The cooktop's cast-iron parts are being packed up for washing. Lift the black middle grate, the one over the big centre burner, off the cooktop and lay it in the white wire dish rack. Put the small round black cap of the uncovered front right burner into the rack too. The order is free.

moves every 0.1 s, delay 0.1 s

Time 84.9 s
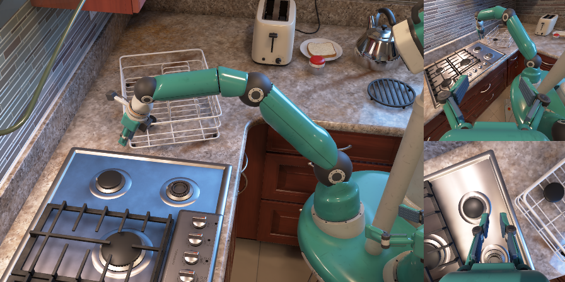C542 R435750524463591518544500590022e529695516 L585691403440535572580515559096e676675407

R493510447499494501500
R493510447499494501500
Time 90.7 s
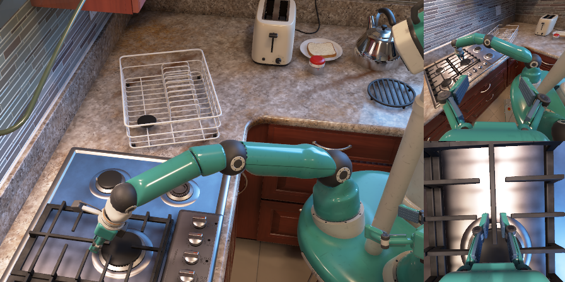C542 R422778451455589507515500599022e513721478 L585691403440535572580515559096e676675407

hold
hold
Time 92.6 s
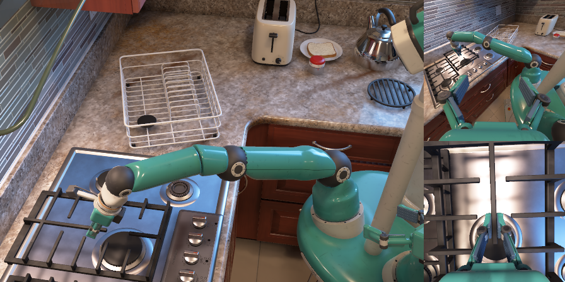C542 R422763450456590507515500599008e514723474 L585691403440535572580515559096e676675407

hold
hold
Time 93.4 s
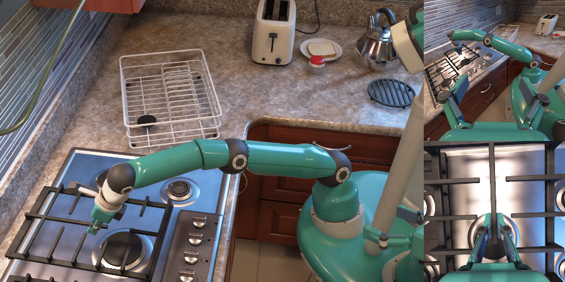C542 R423762455456589509519499598008e515716479 L585691403440535572580515558096e676675407

R513473541500509501500
R515471546500510501500
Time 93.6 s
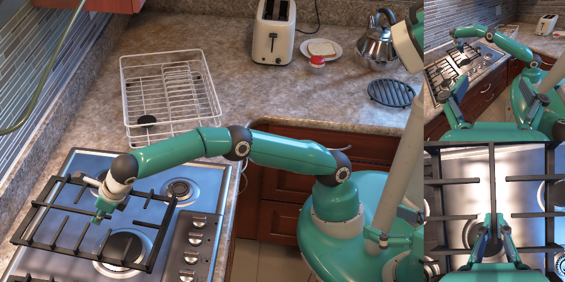C542 R425759461456589510523500597008e516712482 L585691403440535572580515558096e676675407

R516470548500511501500
R516470549500511501500
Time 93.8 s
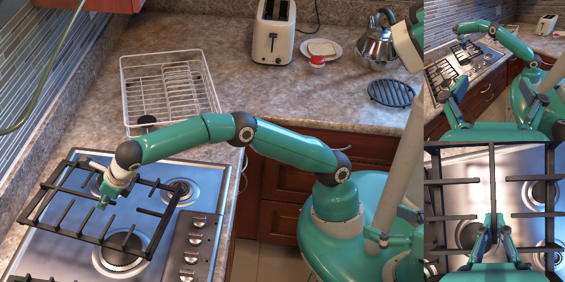C542 R428755471458590514531500595008e519706488 L585691403440535572580515558096e676675407

R516470549500511501500
R516471548500511501500
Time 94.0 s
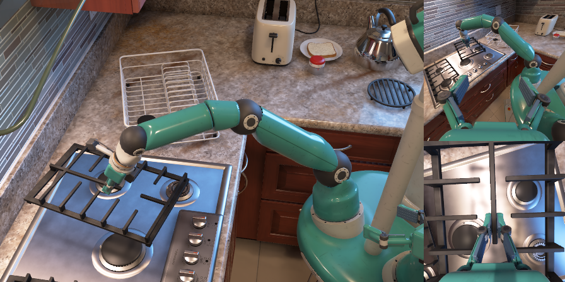C542 R431751482459590517539500592008e522701494 L585691403440535572580515558096e676675407

R516472549500511501500
R516474549500511501500
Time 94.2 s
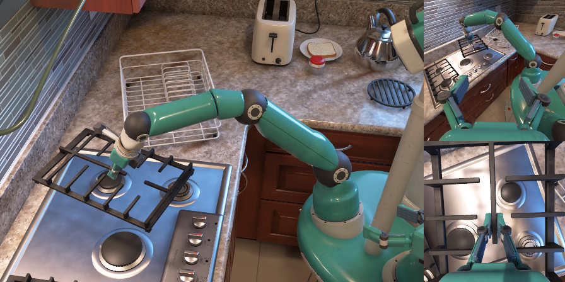C542 R434746495461590521548501588008e527695502 L585691403440535572580515558096e676675407

R516476550500512501500
R517479550501512501500
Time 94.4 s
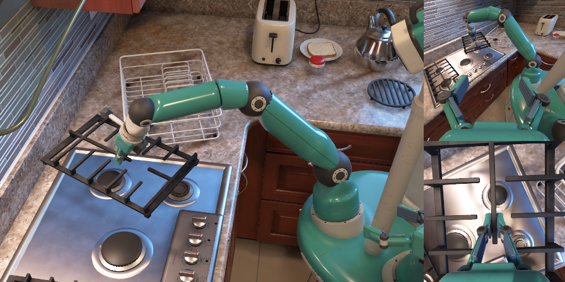C542 R436743503462590523554501584008e528694504 L585691403440535572580515558096e676675407

R517481550501512501500
R517483550501512501500
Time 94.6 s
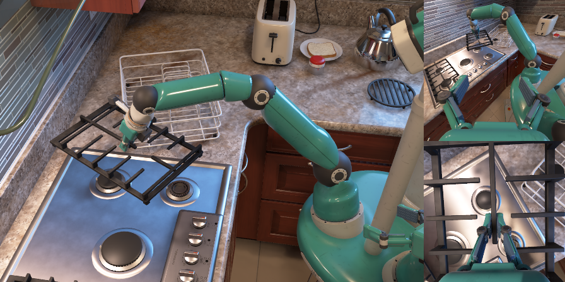C542 R440741516466590527563501577008e532691511 L585691403440535572580515558096e676675407

R516485551501512501500
R517488551501511500500
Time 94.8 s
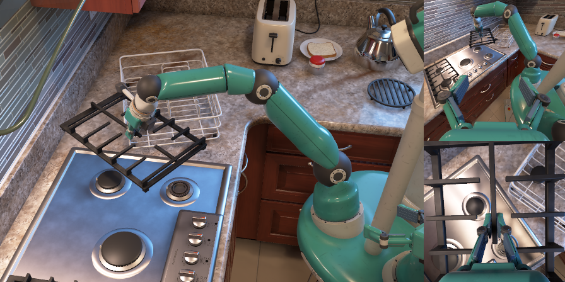C542 R443739525468590529568501573008e533690513 L585691403440535572580515558096e676675407

R517491550500511500500
R517492550501512501500
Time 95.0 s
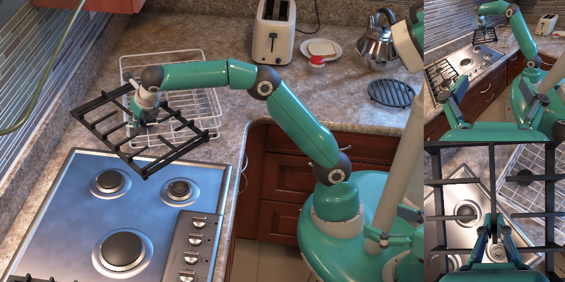C542 R447739539472591532576501566008e535690518 L585691403440535572580515558096e676675407

R516492551502512501500
R516492550501512501500
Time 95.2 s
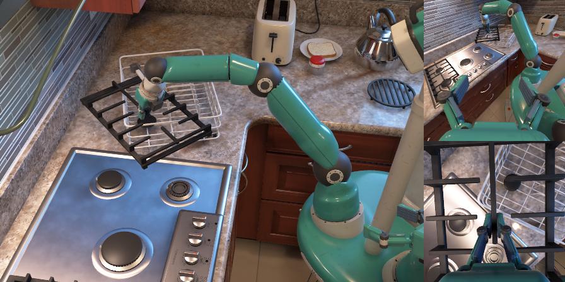C542 R450739550475590535581500558008e536690521 L585691403440535572580515558096e676675407

R516493549501512501500
R516493550501512501500
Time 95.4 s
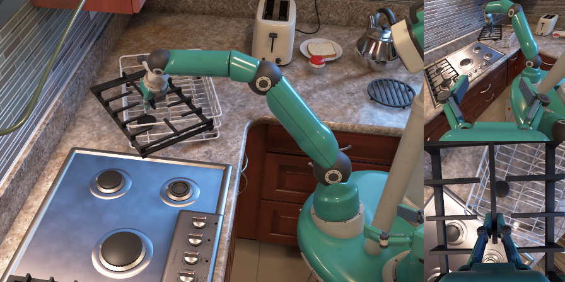C542 R452739558477591536585501552008e536691523 L585691403440535572580515558096e676675407

R516493550501512500500
R517494550502512500500
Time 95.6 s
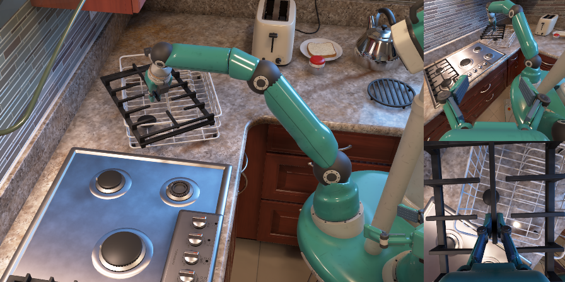C542 R455740569481591537590501544008e536693526 L585691403440535572580515558096e676675407

R516495549502512501500
R515496548502511501500
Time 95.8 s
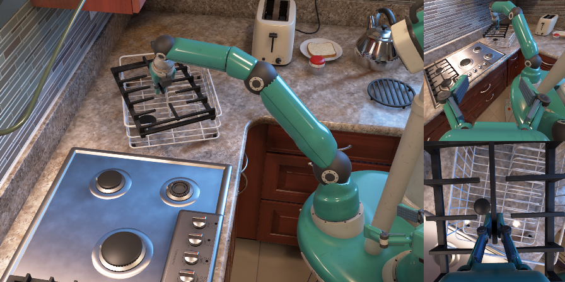C542 R459741583486591539594500534008e534698532 L585691403440535572580515558096e676675407

R514496544502510501500
R512495538502509501500
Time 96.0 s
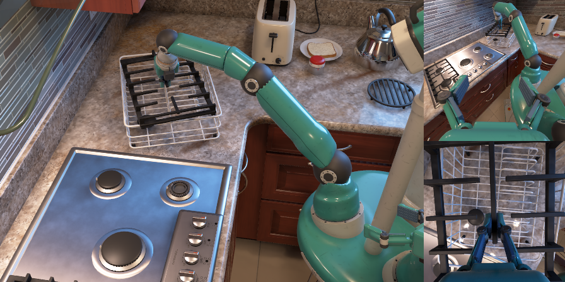C542 R462742591488591540596500528008e533700534 L585691403440535572580515558096e676675407

R509493529502507501500
R507492520502505501500
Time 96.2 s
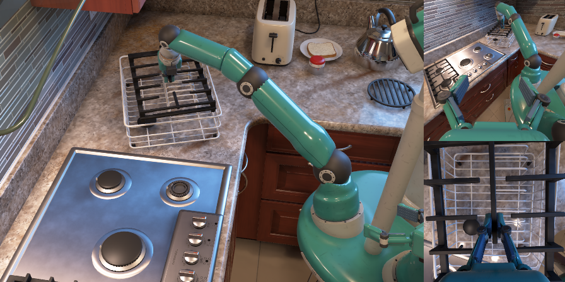C542 R464743599491591540598500522008e530706538 L585691404440535572580515558096e676675407

R504492511502503501500
R502491504
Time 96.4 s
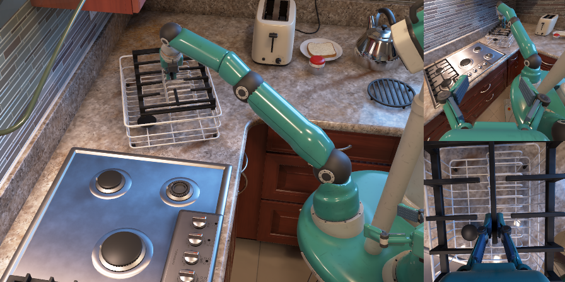C542 R465744603492591541598500518008e527713542 L585691404440535572580515559096e676675407

hold
hold
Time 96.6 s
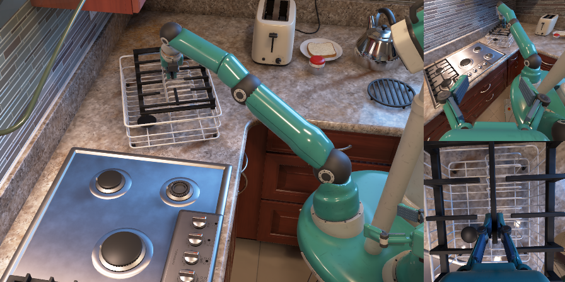C542 R465744604492591541598500518008e526714542 L585691404440535572580515559096e676675407

hold
hold
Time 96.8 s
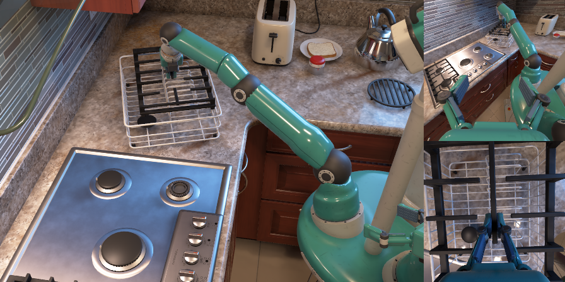C542 R465743603492591542598500518008e526715542 L585691404440535572580515558096e676675407

hold
R503490497
R504489497
hold
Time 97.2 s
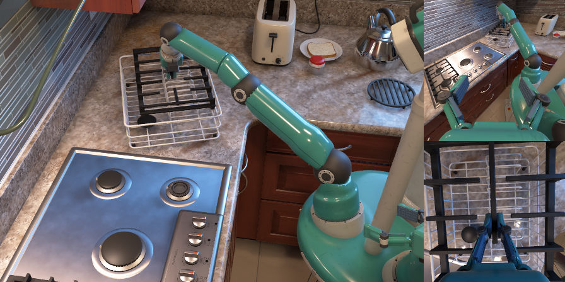C542 R465743603492591542598500518008e527713542 L585691404440535572580515558096e676675407

hold
R502492498501500500500
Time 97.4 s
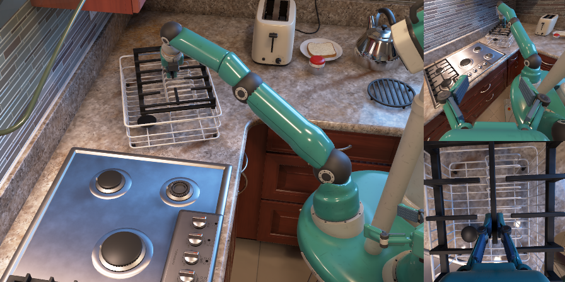C542 R465743603492591542598500518008e527713542 L585691403440535572580515558096e676675407

hold
R502496499
